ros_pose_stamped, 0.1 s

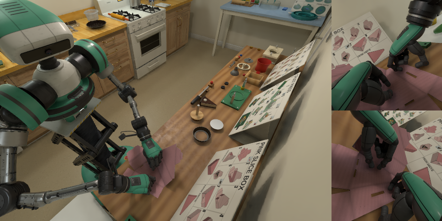R 509 -191 878, 7 5 -100, 79 61 8, 24, tips 15 19 106, 17 72 107, 6 43 75, -9 40 66, -21 39 60. L 509 -103 900, 19 -34 -92, -81 47 -34, 0, tips 13 -36 124, 16 -57 125, 6 -44 74, -10 -40 66, -22 -39 59. Base. Camera 712 -393 1658, -27 64 -72, 93 36 -2
right_pose: {position: {x: 0.5093, y: -0.1913, z: 0.8778}, orientation: {x: 0.438, y: 0.898, z: 0.038, w: 0.019}}
right_gripper: {position: 0.0238}
right_thumb: {thumb_x: 0.0148, thumb_y: 0.0190, thumb_z: 0.1065}
right_index: {index_x: 0.0167, index_y: 0.0722, index_z: 0.1072}
right_middle: {middle_x: 0.0062, middle_y: 0.0434, middle_z: 0.0747}
right_ring: {ring_x: -0.0095, ring_y: 0.0400, ring_z: 0.0662}
right_little: {little_x: -0.0208, little_y: 0.0394, little_z: 0.0597}
left_pose: {position: {x: 0.5093, y: -0.1026, z: 0.9004}, orientation: {x: -0.475, y: 0.858, z: -0.198, w: 0.002}}
left_gripper: {position: 0.0000}
left_thumb: {thumb_x: 0.0131, thumb_y: -0.0356, thumb_z: 0.1243}
left_index: {index_x: 0.0161, index_y: -0.0572, index_z: 0.1251}
left_middle: {middle_x: 0.0062, middle_y: -0.0437, middle_z: 0.0744}
left_ring: {ring_x: -0.0098, ring_y: -0.0402, ring_z: 0.0659}
left_little: {little_x: -0.0215, little_y: -0.0391, little_z: 0.0594}
base: {forward: 0.0000, left: 0.0000, turn_left: 0.000}

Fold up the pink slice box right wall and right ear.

right_pose: {position: {x: 0.5112, y: -0.1822, z: 0.8756}, orientation: {x: 0.438, y: 0.898, z: 0.042, w: 0.017}}
right_gripper: {position: 0.0088}
right_thumb: {thumb_x: 0.0238, thumb_y: 0.0269, thumb_z: 0.1045}
right_index: {index_x: 0.0168, index_y: 0.0724, index_z: 0.1071}
right_middle: {middle_x: 0.0062, middle_y: 0.0434, middle_z: 0.0748}
right_little: {little_x: -0.0206, little_y: 0.0395, little_z: 0.0597}
left_pose: {position: {x: 0.5083, y: -0.1068, z: 0.8861}, orientation: {x: -0.475, y: 0.858, z: -0.195, w: -0.003}}
left_gripper: {position: 0.0122}
left_thumb: {thumb_x: 0.0201, thumb_y: -0.0236, thumb_z: 0.1273}
left_index: {index_x: 0.0155, index_y: -0.0571, index_z: 0.1253}
left_middle: {middle_x: 0.0067, middle_y: -0.0435, middle_z: 0.0740}
left_ring: {ring_x: -0.0104, ring_y: -0.0403, ring_z: 0.0661}
left_little: {little_x: -0.0212, little_y: -0.0391, little_z: 0.0595}
